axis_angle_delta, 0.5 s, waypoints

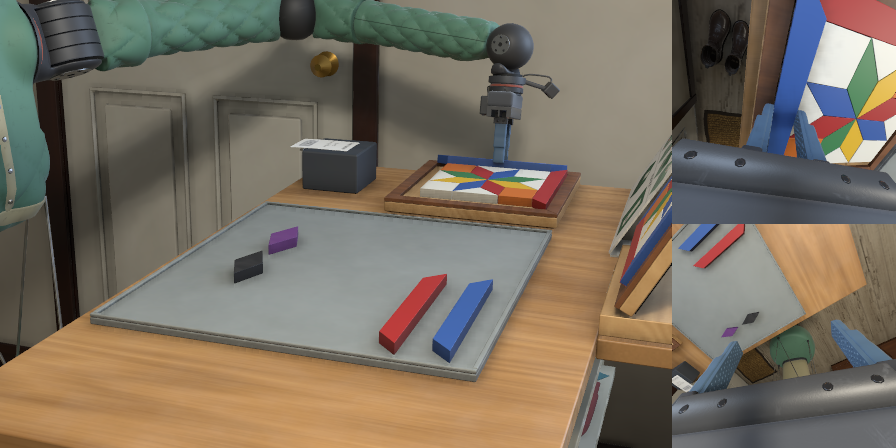R 774 -78 448, 0 0 -100, 0 -100 0, 110. L 685 792 53, 8 -21 -98, 32 -92 22, 26. Camera 1659 -901 508, -60 74 -29, 77 63 0

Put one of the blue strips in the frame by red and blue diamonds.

right position: 0.0 0.0 0.0; rotation: 0.76 -0.65 0.01 0.1
left position: 0.0 0.1 -0.7; gripper: 1.8
